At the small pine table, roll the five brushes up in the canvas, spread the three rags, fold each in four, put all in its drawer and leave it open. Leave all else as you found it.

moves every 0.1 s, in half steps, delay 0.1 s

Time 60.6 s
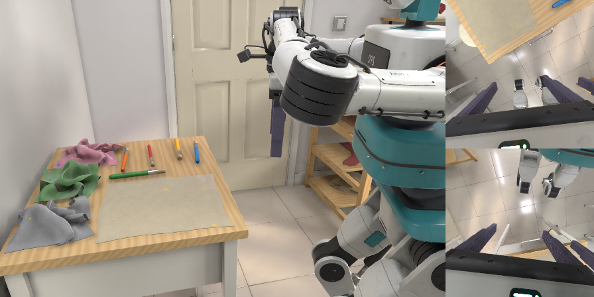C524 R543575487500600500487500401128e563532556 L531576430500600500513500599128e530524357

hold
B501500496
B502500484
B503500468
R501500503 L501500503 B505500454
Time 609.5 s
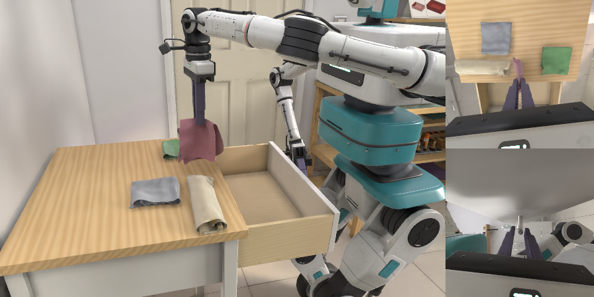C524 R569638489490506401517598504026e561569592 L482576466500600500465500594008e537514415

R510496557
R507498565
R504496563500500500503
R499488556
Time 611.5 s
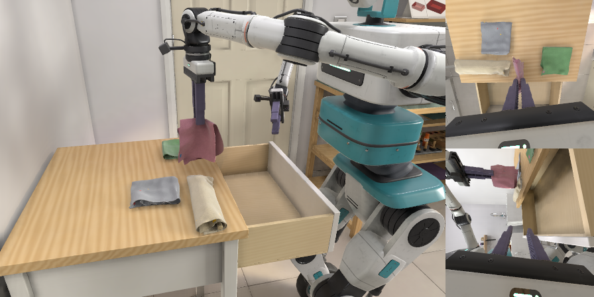C524 R542597515480521404515597519040e581516605 L482576466500600500465500594008e537514415

R425494497524498510500
R427496498524496510500
R429496497523494512500
R434498497523492512500
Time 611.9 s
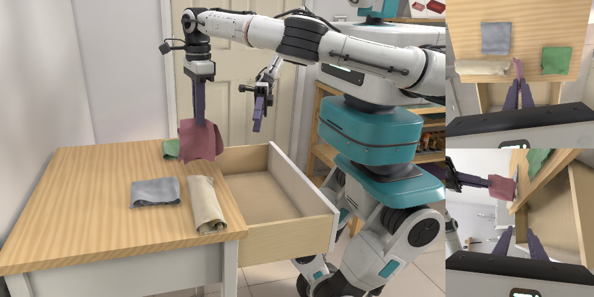C524 R526595514480536409508593535040e580514604 L482576466500600500465500594008e537514415

R438496498524492510500
R445496497523492509500 L504500500
R448498497521490508500 L513500501
R451498496521488508500 L521500504
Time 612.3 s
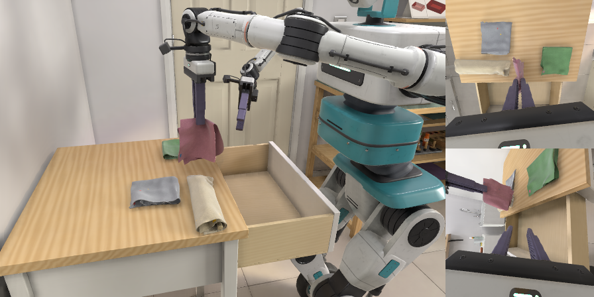C524 R512594513482550415497586552040e574516604 L482576466500600500465500594008e537514414

R453496497522488506500 L528500503503502499500
R455496496520486505500 L537500504
R458498496520484505500 L544502505500502500500
R458498500520484505500 L547502507500504500500
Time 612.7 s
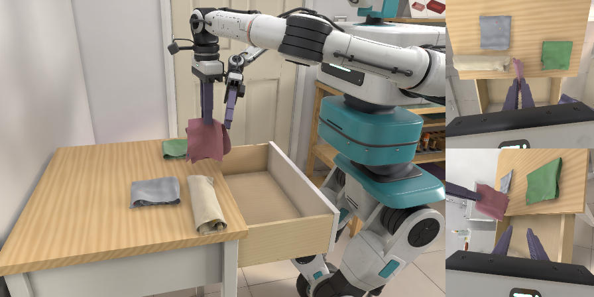C524 R502594512489562423487576563040e567523604 L489576467500600501466499594008e537513408

R456498504520484505500 L551502508503504499500
R456500504520484505500 L552502506e506490471
R461500499520482505500 L551502505503502499500
R464500497519480507500 L550502507503504499500
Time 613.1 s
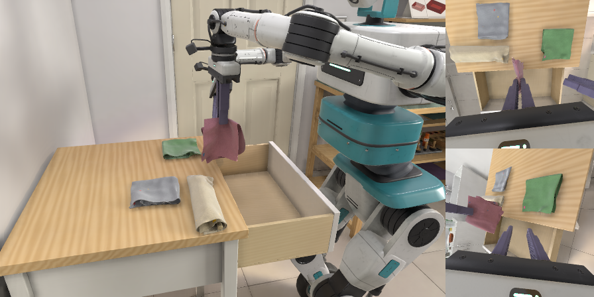C524 R493593513495573432476566572040e559551599 L500576469499600502468498595008e538512402

R465498495517478506500 L548502506503504499500
R468498495516478508500 L543502503503504499500
R469500493514478511500 L537502501
R469500493513476513500 L531504500503502499500
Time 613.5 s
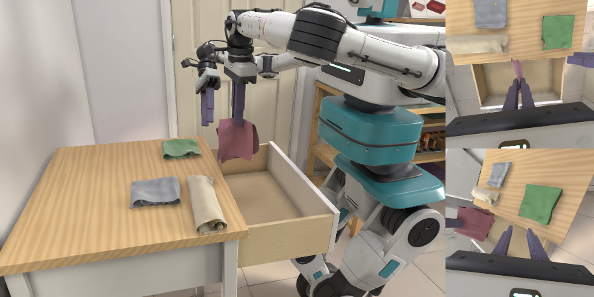C524 R485593512502581442461554575040e545559589 L510577470498600504470496595008e539511397

R471500494512476514500 L524506498503504499500
R469502493512476514500 L524512496505504499500
R470502491514474515500 L522516495505504499500
R471504490514472515500 L521520492504504500500
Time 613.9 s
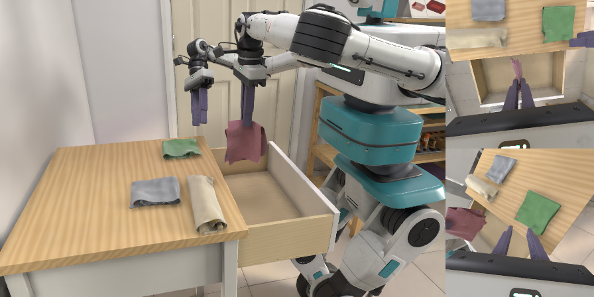C524 R478593510503587451443542570040e536560581 L516578469498600507473493596008e539512393

R468504490514470515504 L521524492504504500500e505504480
R468506490514470515500 L517526491504504500500e505506480
R470506489514470515500 L512526491504502500500e504514479
R470506489515468514500 L509526494504502500500
